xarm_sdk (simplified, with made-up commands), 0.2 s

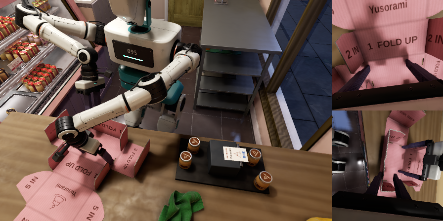R 402 -69 106, 40 16 -90, 91 2 41, 40. L 526 12 17, -21 0 -98, 2 -100 0, 128. Base. Camera 811 452 767, -63 -27 -73, -40 91 1
right.set_servo_cartesian([402.1, -68.7, 105.9, 155.4, -7.8, 94.8])
right.set_gripper_position(268)
left.set_servo_cartesian([526.1, 12.0, 16.9, -180.0, 12.1, 1.0])
left.set_gripper_position(848)
base.move(0.0, 0.0, 0.0)

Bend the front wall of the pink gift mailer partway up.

right.set_servo_cartesian([377.7, -69.2, 106.3, 159.1, -8.3, 94.3])
right.set_gripper_position(267)
left.set_servo_cartesian([522.5, 12.3, 6.9, -179.8, 13.0, 0.6])
left.set_gripper_position(850)
base.move(0.1, -0.1, 0.0)
